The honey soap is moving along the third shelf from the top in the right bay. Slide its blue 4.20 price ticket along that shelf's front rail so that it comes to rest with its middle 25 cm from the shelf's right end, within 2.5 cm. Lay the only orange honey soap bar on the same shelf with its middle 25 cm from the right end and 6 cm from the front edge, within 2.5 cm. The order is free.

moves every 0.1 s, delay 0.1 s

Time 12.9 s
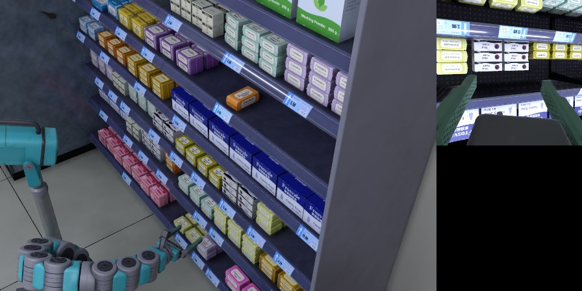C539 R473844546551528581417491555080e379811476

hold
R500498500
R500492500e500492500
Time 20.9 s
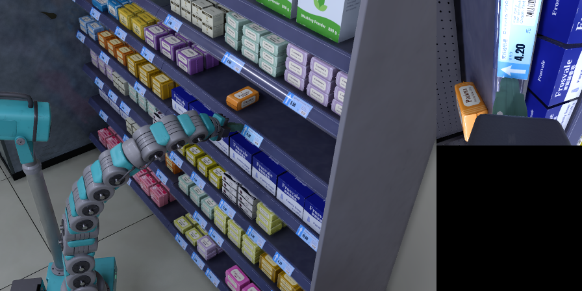C539 R520761588564545562463589474000e422754528

R529504467
R529504467
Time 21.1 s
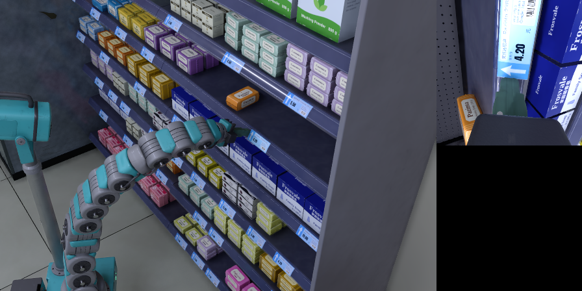C539 R525761581564545562463589474000e427756524

R529504467500502499500
R530503467
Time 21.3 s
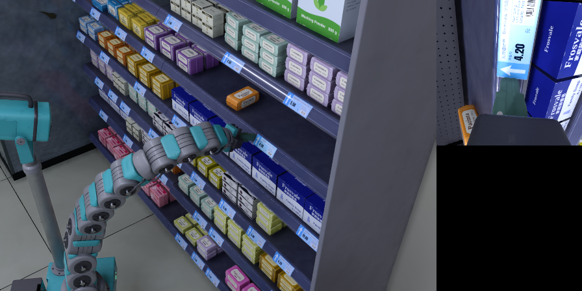C539 R530761574565544562463589474000e431758521

R526503472500502499500
R523503477
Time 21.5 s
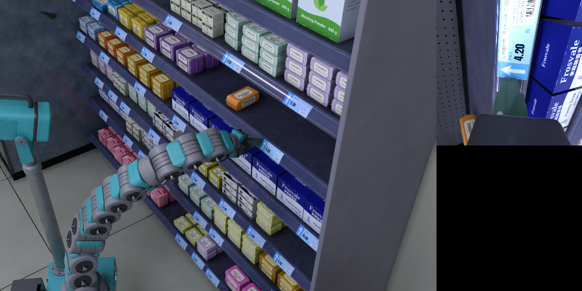C539 R534761568565544563464590475000e436760519

R516504485
R510504493
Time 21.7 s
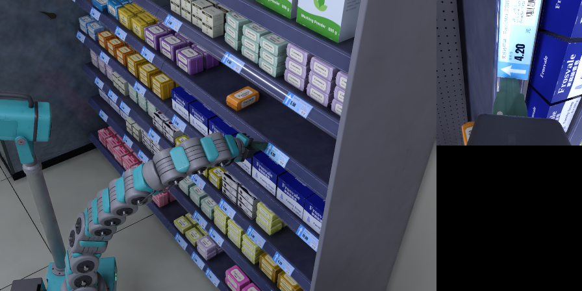C539 R536761565565543563464590475000e439762518

hold
hold
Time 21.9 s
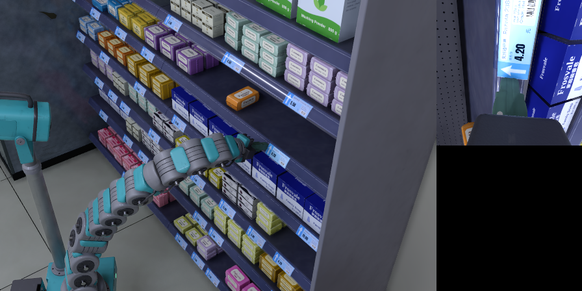C539 R536761565565543562464590475000e439762518

R501500495
R492496495499502499500
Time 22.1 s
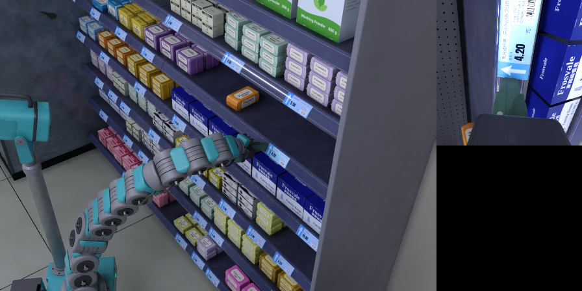C539 R536761565565544562464590475000e438761518

R480490498497500496500
R472487502495497493540
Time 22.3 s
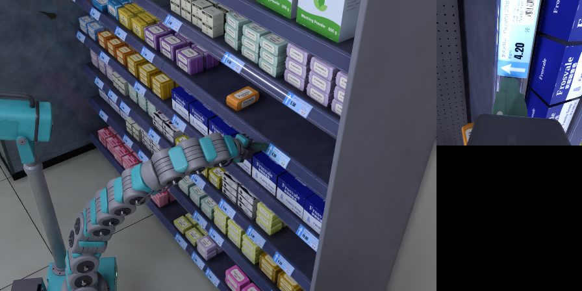C539 R533760564566543561466590473000e433759517

R473487506493495491540
R479492509492495489540
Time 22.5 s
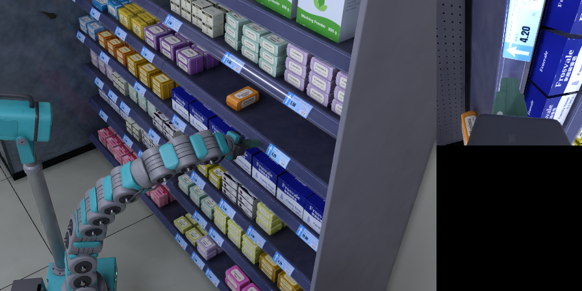C539 R527757566567542561473591468000e426756516

R483494511491494487540
R484495512490493486540
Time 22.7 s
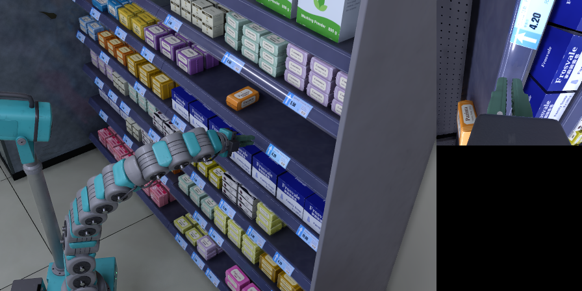C539 R523756569568539562484590460015e421755516

R486496513490493486540
R486495513490494486540
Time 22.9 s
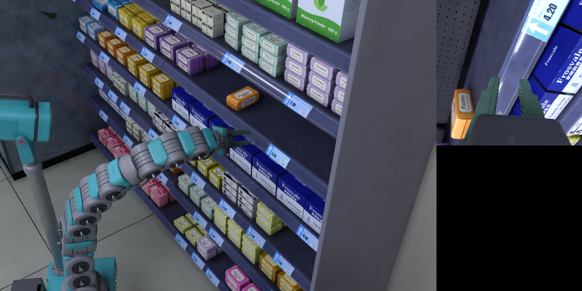C539 R520755572569536562496588453033e417754516

R487497513490494486540
R488496512490494485538
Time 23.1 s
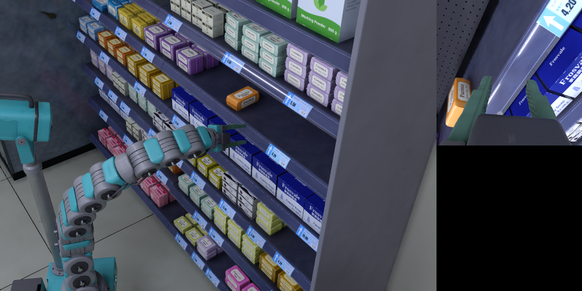C539 R517754576571533563510583445055e414754516

R487496513490494486500
R487495514490495486500
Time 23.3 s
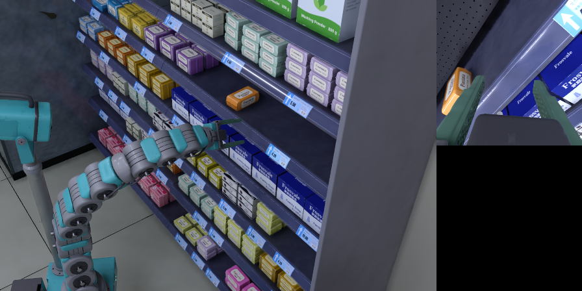C539 R515753578571531563519578440069e411754516

R488497514489495485500
R488497515489495485500e491501498
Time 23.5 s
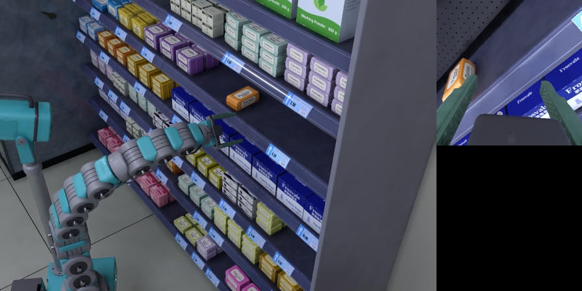C539 R512753581572529563530570435080e408753517

R488495514490496485500e491501499
R488496514490496486500
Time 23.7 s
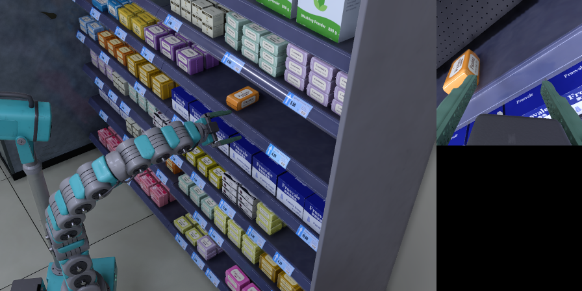C539 R510752585573525564539561431080e406754516

R489497515489496486500
R488497516489496486500
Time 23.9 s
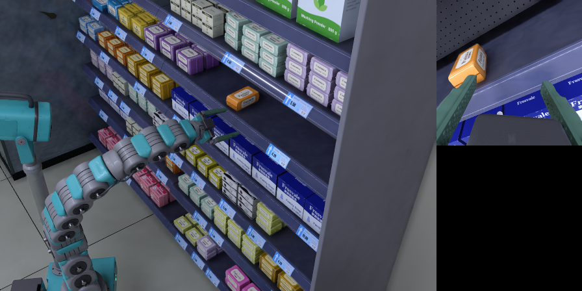C539 R508752588573523564547550427080e404754517

R488495516489496485500
R489495516489497485500
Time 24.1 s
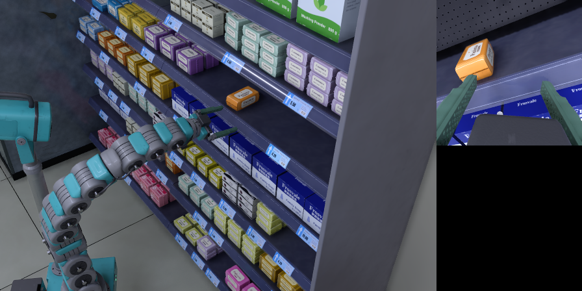C539 R505751592574520564555537425080e402754518

R489497517489497485500
R489496518489497485500
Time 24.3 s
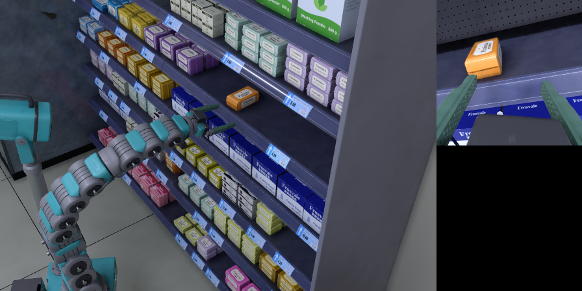C539 R502750597575517564561521423080e400754520

R490496517490498487500
R492496515492498488500
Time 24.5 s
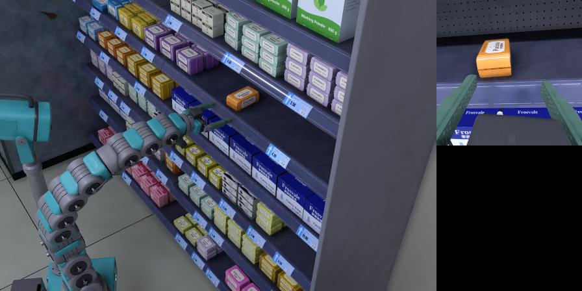C539 R501749600576515564563512423080e399754522

R494497511494498491500
R496499507496499495500
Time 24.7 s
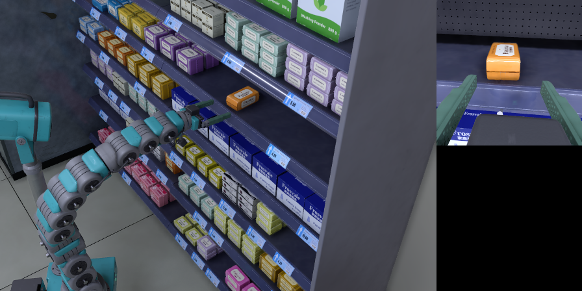C539 R499749603576513564564503424080e398754523

R499500503498500497500
R500500500
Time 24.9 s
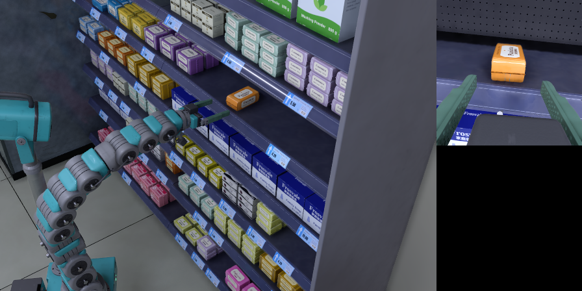C539 R499749604576512564564500424080e398754524

hold
hold
R505500503
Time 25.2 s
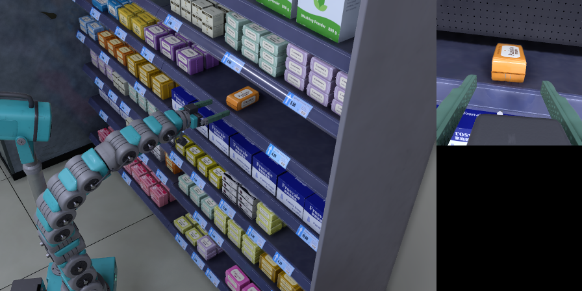C539 R499749604576512564564500424080e398754524

R510501508
R517502514
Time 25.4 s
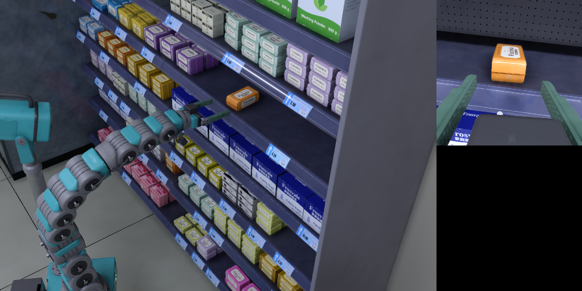C539 R501749605576512564565500424080e400754526

R522502519500500500500
R526502522
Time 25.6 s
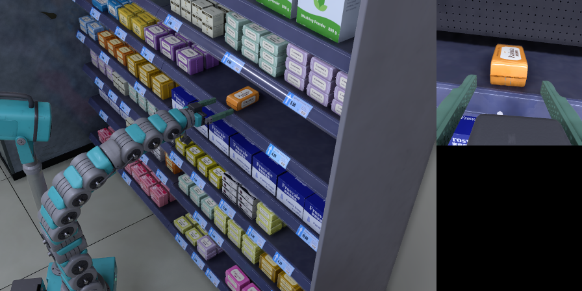C539 R505750609576512564565500424080e405754530

R527503522
R525503520
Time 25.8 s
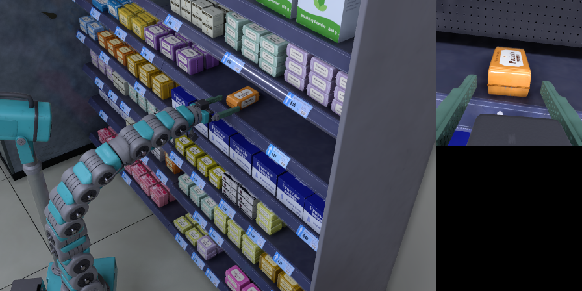C539 R511751615576513564565500424080e411755535

R522501518
R517500514
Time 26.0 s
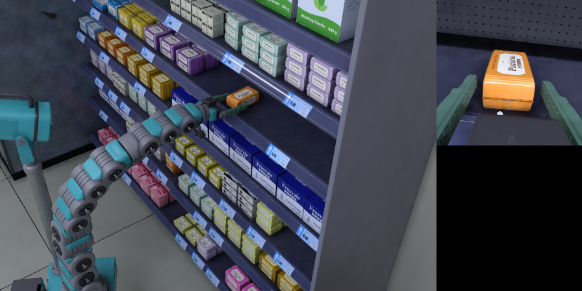C539 R517751619576513564565500424080e416757540

R513501511
R510500508
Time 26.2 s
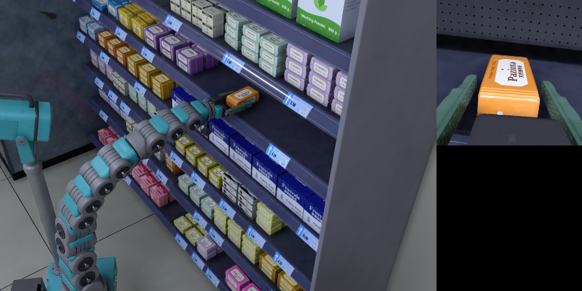C539 R520752622576513564565500424080e420758543

R508499507
hold
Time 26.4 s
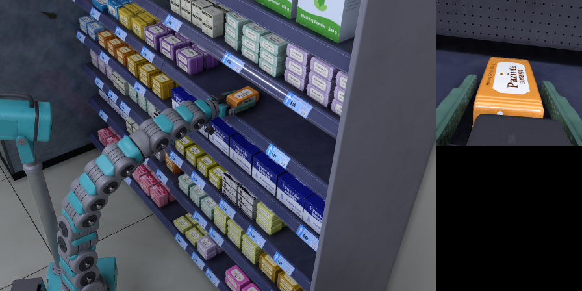C539 R523752624576512564565500424080e422758545

hold
R499499499500500500494
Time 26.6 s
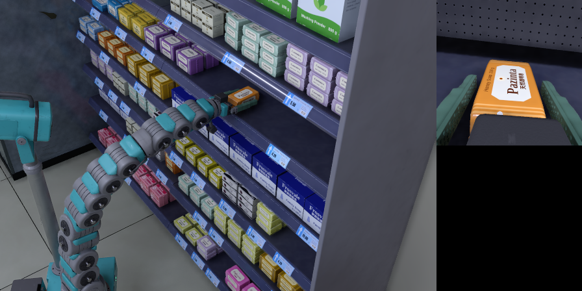C539 R523752625576512564565500424080e422759545

hold
hold
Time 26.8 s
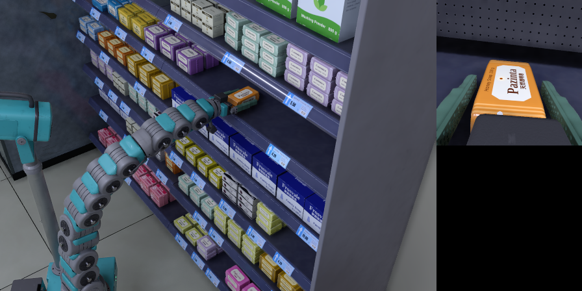C539 R524752625576512564565500424080e422759546

hold
R499499498500500500494
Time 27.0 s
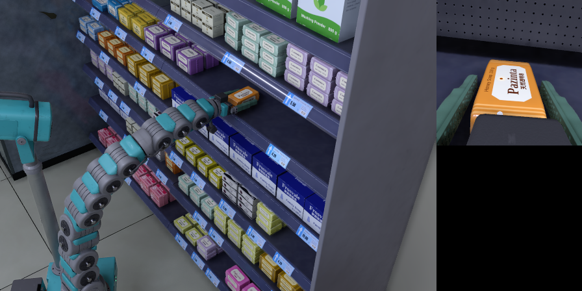C539 R524752625576512564565500424074e422759546

hold
R499499499500500500494
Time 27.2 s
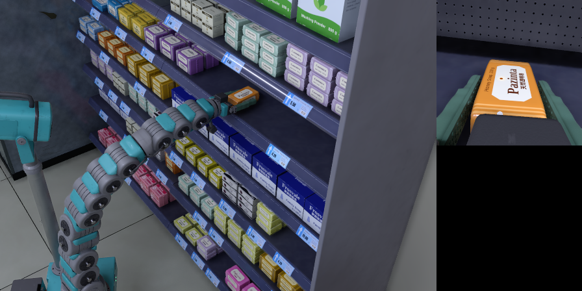C539 R524752625576513564565500424068e422759545

hold
R499498499501500500494
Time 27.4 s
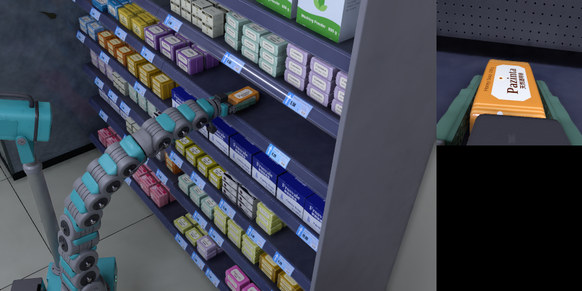C539 R524752625576513564565500424062e422759546

hold
R499499499500500500494
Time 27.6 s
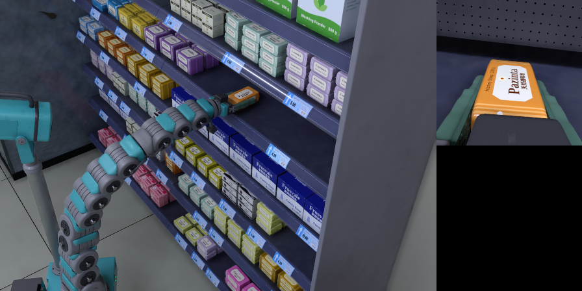C539 R524752625576512564565500424058e422759546

hold
hold
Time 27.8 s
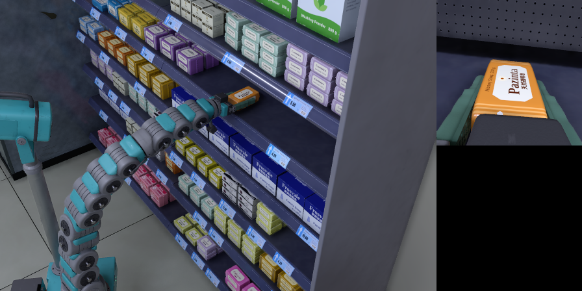C539 R524752625576513564565500424058e422759546

hold
R499495499
R499491499
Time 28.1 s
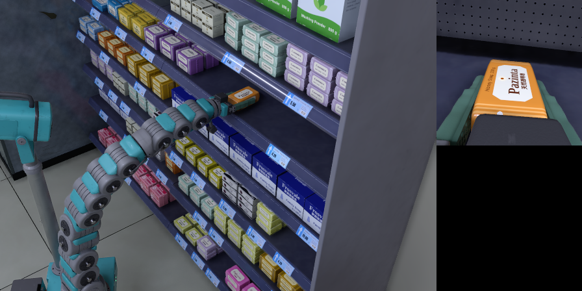C539 R524752625576513564565500424058e422759546

R499489498
R499490498
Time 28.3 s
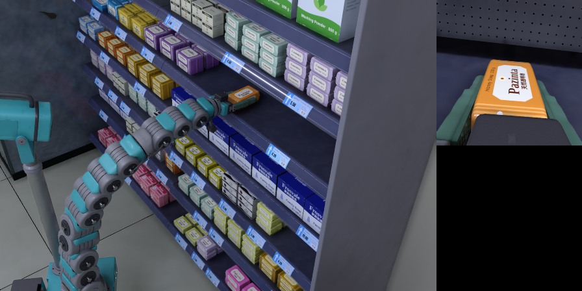C539 R524750625576513564565500424058e422758546

R499493498
R499496499
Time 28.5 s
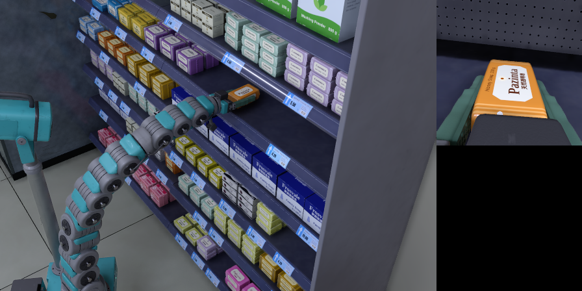C539 R523748625576513564565500424058e422758546

hold
hold
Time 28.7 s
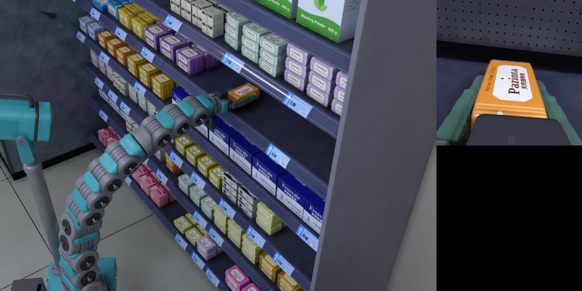C539 R524748625576513564565500424058e422758547

R503499492
R509499485
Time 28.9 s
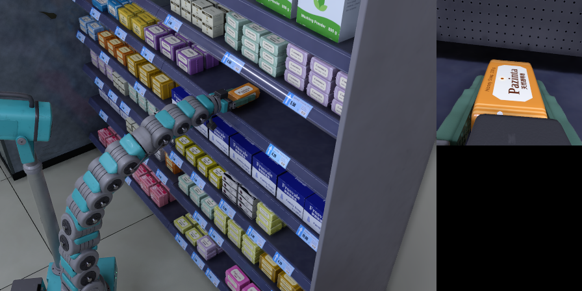C539 R524748624576513564565500424058e423758546

R516498476500501500500
R521499469
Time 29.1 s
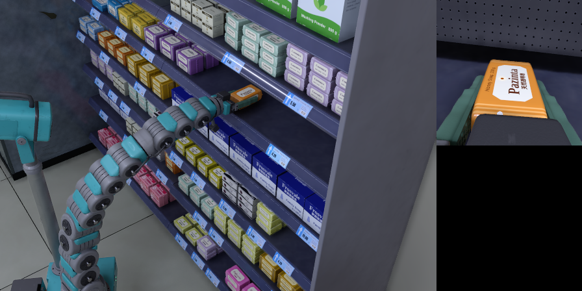C539 R528748619576513564564500423058e425759543

R524499463500502499500
R527498459
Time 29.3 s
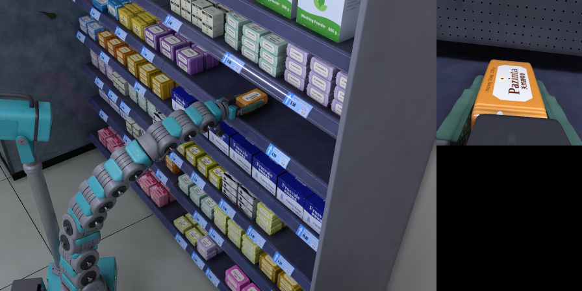C539 R533749612577513563564500423058e429760539

R528496457501502500500
R529498457501502500500
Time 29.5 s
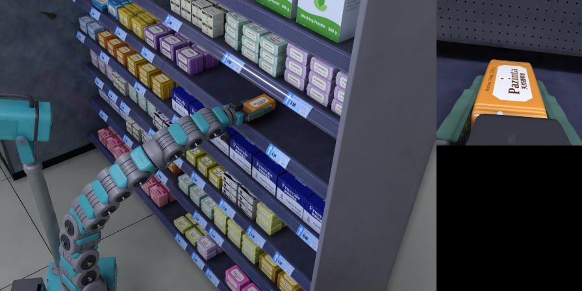C539 R539748602577513562563500422058e434762535

R529498457500503499500
R529498457
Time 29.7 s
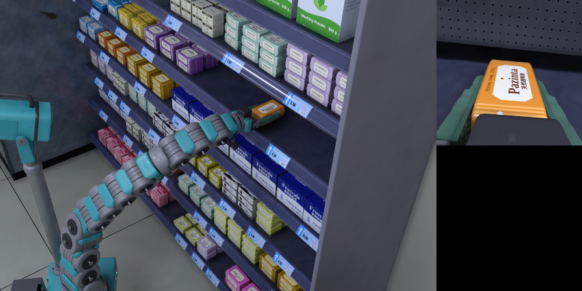C539 R546748593578512561561500421058e438765532

R528498459500502500500
R528499460500503500500e528517503
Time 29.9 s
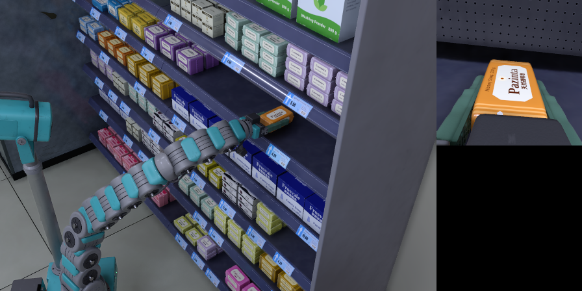C539 R552749584579513560561500421058e444769532

R524499465e530520505
R519500471e528519501
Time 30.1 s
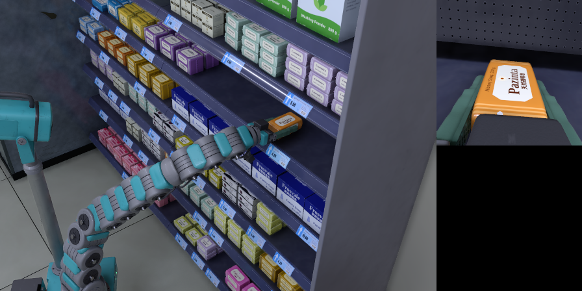C539 R558749576580513559559500419058e450773532

R513503480e519511494
R508505486
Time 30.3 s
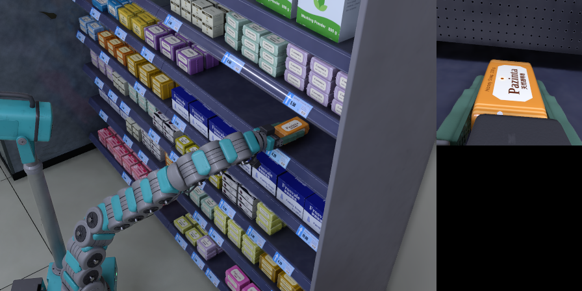C539 R561750571580513558559500419058e455775531

R505504490
R504505492501501500500
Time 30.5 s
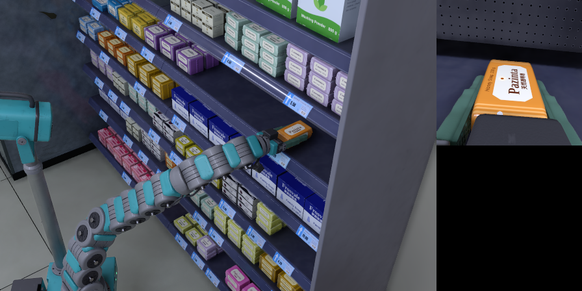C539 R563751570580513559559500419058e456777530

R502502494
R499499497
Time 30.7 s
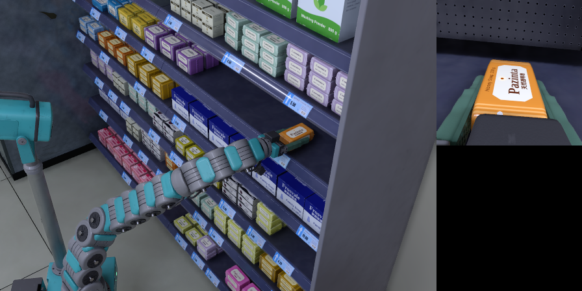C539 R563752568581512558558500419058e456777529

hold
hold
hold
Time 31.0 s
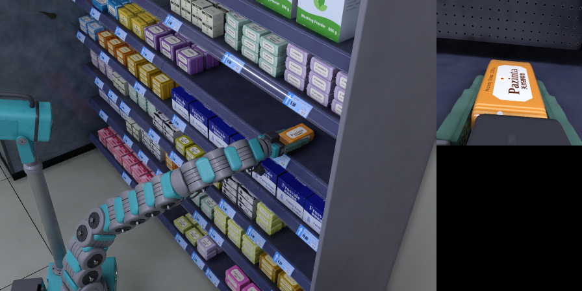C539 R564752568581512558558500419058e456777529

hold
R499500499500500500522
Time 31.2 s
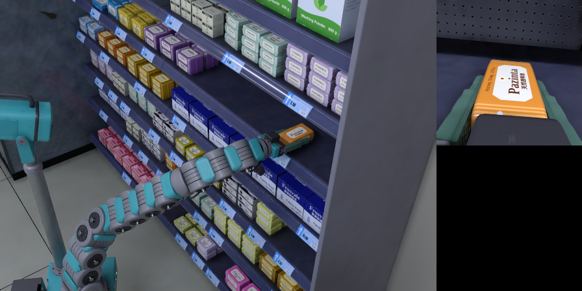C539 R563752568581513558558500419058e456777530

hold
hold
hold
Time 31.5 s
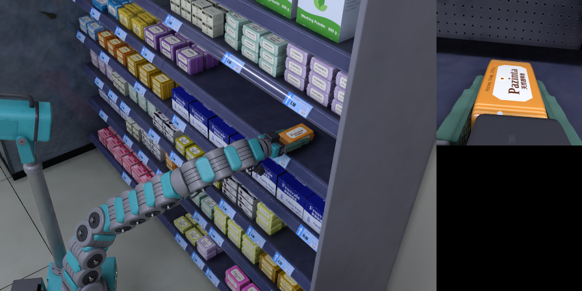C539 R563752568581513558558500419059e456777530

hold
hold
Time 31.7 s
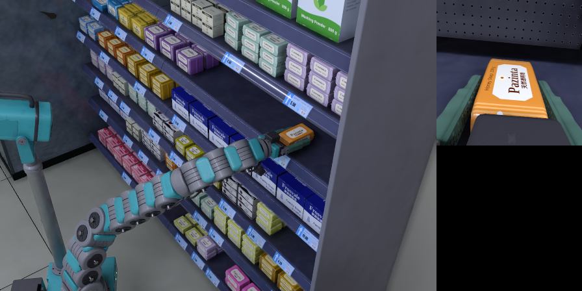C539 R564752568581513558558500419078e456777529

hold
hold
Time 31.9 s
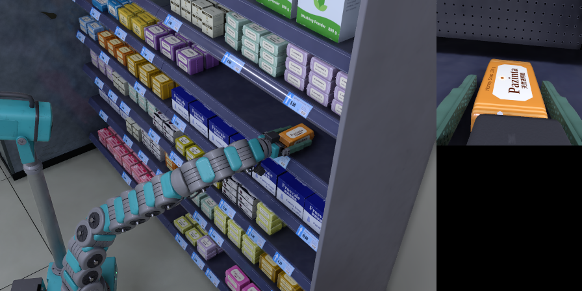C539 R564752568581513558558500419080e456777529

R496498496
R491498492
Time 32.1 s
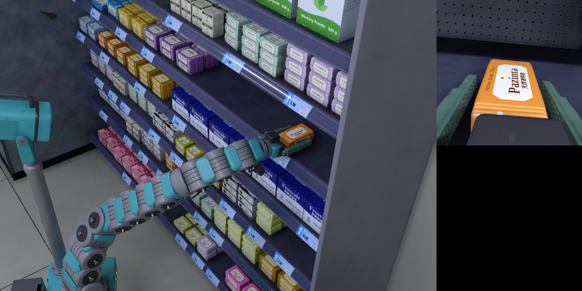C539 R563752567581512558558500419080e455776529

R483498487e479488482
R477498482e472486473
